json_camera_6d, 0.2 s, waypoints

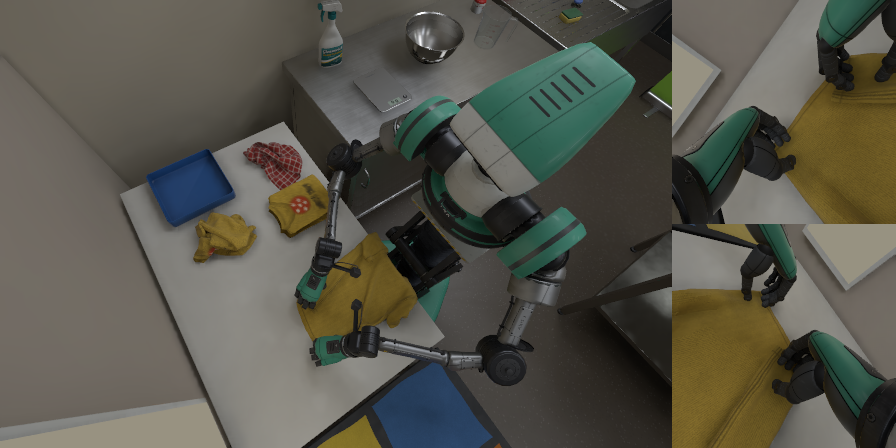R -68 241 1073, -5 43 90, -48 78 -40, 23, tips 15 28 124, 21 66 125, 4 66 125, -12 66 121, -27 68 109. L -29 379 1014, -5 43 90, 99 -6 8, 22, tips 15 -28 124, 21 -65 125, 4 -65 125, -12 -66 122, -27 -68 109. Base. Camera 1916, 5 -43 -90
{"right": {"position": [-0.068, 0.241, 1.073], "rotation": [0.877, 0.450, -0.169, -0.478, 0.781, -0.402], "gripper": 0.023, "thumb": [0.015, 0.028, 0.124], "index": [0.021, 0.066, 0.125], "middle": [0.004, 0.066, 0.125], "ring": [-0.012, 0.066, 0.121], "little": [-0.027, 0.068, 0.109]}, "left": {"position": [-0.029, 0.379, 1.014], "rotation": [-0.094, -0.900, 0.427, 0.994, -0.064, 0.083], "gripper": 0.022, "thumb": [0.015, -0.028, 0.124], "index": [0.021, -0.065, 0.125], "middle": [0.004, -0.065, 0.125], "ring": [-0.012, -0.066, 0.122], "little": [-0.027, -0.068, 0.109]}, "base": [0.000, 0.000, 0.000]}

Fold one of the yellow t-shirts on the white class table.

{"right": {"position": [-0.068, 0.242, 1.074], "rotation": [0.877, 0.450, -0.169, -0.478, 0.781, -0.402], "gripper": 0.023, "thumb": [0.015, 0.027, 0.124], "index": [0.021, 0.066, 0.125], "middle": [0.004, 0.066, 0.125], "ring": [-0.012, 0.066, 0.121], "little": [-0.027, 0.068, 0.109]}, "left": {"position": [-0.029, 0.380, 1.016], "rotation": [-0.094, -0.899, 0.427, 0.994, -0.064, 0.083], "gripper": 0.022, "thumb": [0.015, -0.028, 0.124], "index": [0.021, -0.065, 0.125], "middle": [0.004, -0.065, 0.125], "ring": [-0.012, -0.066, 0.122], "little": [-0.027, -0.068, 0.109]}, "base": [0.000, 0.000, 0.000]}
